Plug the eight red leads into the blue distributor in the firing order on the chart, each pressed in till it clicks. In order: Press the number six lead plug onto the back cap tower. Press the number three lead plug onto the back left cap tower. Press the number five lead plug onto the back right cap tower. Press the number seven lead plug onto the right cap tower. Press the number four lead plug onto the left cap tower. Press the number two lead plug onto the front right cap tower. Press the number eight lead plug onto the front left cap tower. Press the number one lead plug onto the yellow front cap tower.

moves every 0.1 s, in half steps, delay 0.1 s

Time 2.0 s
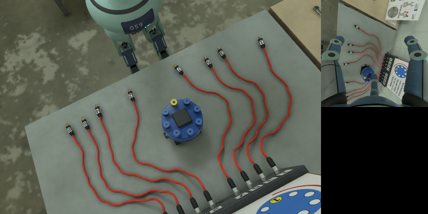C570 R546595380550582473513462409142t500418647i571541647m429541647e437523428

hold
B495500500
B484500500
B474500500
B474500500
B485500500
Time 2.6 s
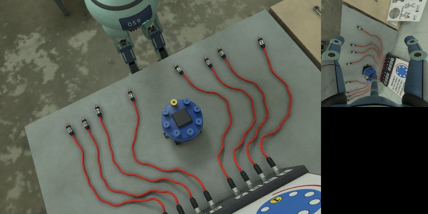C570 R543596387550582473513462409142t500418647i571541647m429541647e435523434

hold
hold
hold
hold
hold
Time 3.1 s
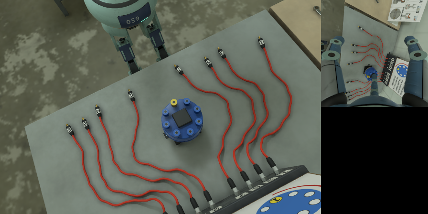C570 R542596388550582473513462409142t500418647i571541647m429541647e433523437

hold
hold
hold
hold
R482500490497500503500t500509500i492495500m508495500
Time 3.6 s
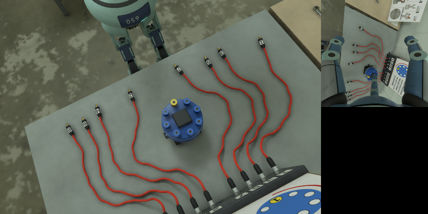C570 R542595389550582473513462409142t500418647i571541647m429541647e433523437

R463502475493498506500t500512500i490494500m510494500
R444508463489496510500t500511500i490495500m510495500
R430514455486494518500t500508499i491495499m509495499
R419522446483490523500t500506500i491495500m509495500
R409530437483488530500t500505500i491494500m509494500
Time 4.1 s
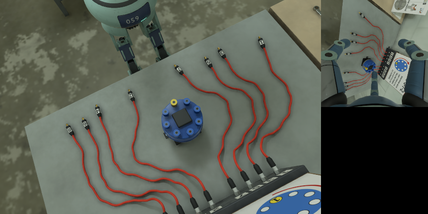C570 R528598380543584467522455413117t500432647i557533647m443533647e429524442

R404536435487486536500t500506500i490494500m510494500
R405542437491486537500t500507500i490494500m510494500
R408546436494484539500t500508500i490495500m510495500
R408546436499482539500t500508500i490494500m510494500
R409550437503480538500t500508500i490494500m510494500
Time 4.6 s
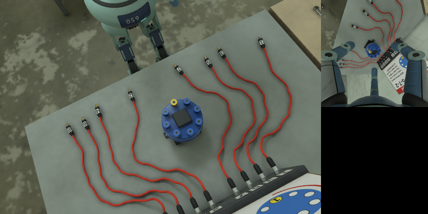C570 R502609362520591464549459423089t500443647i543525647m457525647e435523446

R409552437508478538500t500508500i490494500m510494500
R409554437513476536500t500509500i489494500m511494500
R409558437515474535500t500511500i489494500m511494500
R411560438517470531500t500512500i489494500m511494500
R411562438521468527500t500512500i495497500m505497500
